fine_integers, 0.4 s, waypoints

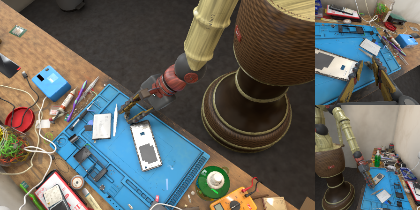R 619 249 795, 73 8 -68, 40 -85 33, 31. Camera 487 560 1475, 5 -44 -90, -99 10 -10
61907,24891,79545,26434,7813,11790,3126

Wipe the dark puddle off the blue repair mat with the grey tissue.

59676,24500,83587,27206,6417,12088,3988
